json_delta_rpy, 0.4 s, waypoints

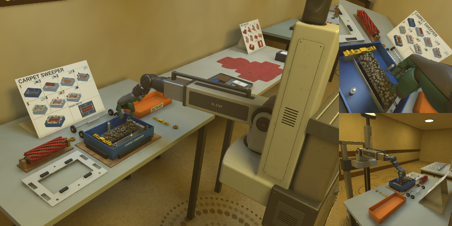R 707 103 118, 0 -1 -100, 92 40 -1, 20, tips 15 30 122, 24 65 123, 6 65 123, -8 31 79, -18 32 71. Base. Camera -285 1101 912, 52 -71 -48, -78 -62 8

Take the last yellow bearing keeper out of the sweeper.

{"arm": {"position": {"x": 20.1, "y": 77.4, "z": -1.6}, "rotation": {"roll": 0.8, "pitch": -0.2, "yaw": 34.6}, "grip": 0.22, "thumb": {"thumb_x": 0.2, "thumb_y": 0.1, "thumb_z": 0.0}, "index": {"index_x": 0.0, "index_y": -0.1, "index_z": 0.0}, "middle": {"middle_x": 0.0, "middle_y": 0.1, "middle_z": 0.0}, "ring": {"ring_x": 0.1, "ring_y": -0.1, "ring_z": -0.2}, "little": {"little_x": 0.3, "little_y": 0.2, "little_z": 0.4}}, "base": {"forward": 0.0, "left": -0.2, "turn_left": 0.0}}
